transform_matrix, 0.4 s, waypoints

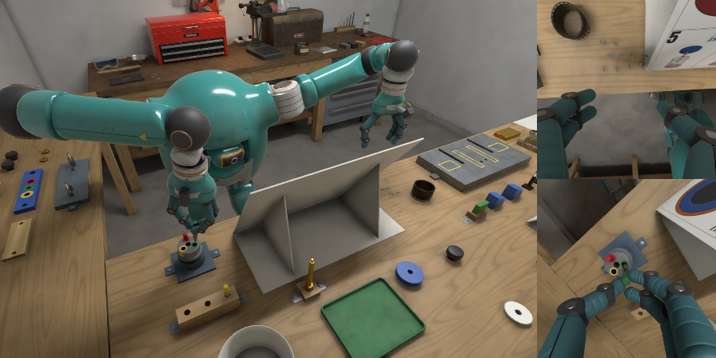R 472 -129 144, -9 -11 -99, 45 88 -14, 0, tips 0 -10 145, 12 10 147, -12 4 145. L 338 425 159, -1 -1 -100, 0 -100 1, 74, tips 0 46 145, 12 -45 146, -12 -45 146. Base. Camera 930 -119 603, -74 25 -62, 33 94 -1
right matrix: -0.886 0.455 -0.087 0.472 0.462 0.880 -0.110 -0.129 0.027 -0.138 -0.990 0.144; gripper: 0.000; thumb: 0.000 -0.010 0.145; index: 0.012 0.010 0.147; middle: -0.012 0.004 0.145
left matrix: 1.000 0.001 -0.008 0.338 0.000 -1.000 -0.008 0.425 -0.008 0.008 -1.000 0.159; gripper: 0.074; thumb: 0.000 0.046 0.145; index: 0.012 -0.045 0.146; middle: -0.012 -0.045 0.146
base: 0.000 0.000 0.000

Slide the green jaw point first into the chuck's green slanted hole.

right matrix: -0.886 0.454 -0.092 0.472 0.463 0.875 -0.145 -0.130 0.015 -0.171 -0.985 0.130; thumb: 0.000 -0.007 0.144; index: 0.012 0.004 0.144
left matrix: 1.000 0.001 -0.009 0.338 0.000 -1.000 -0.008 0.425 -0.009 0.008 -1.000 0.159
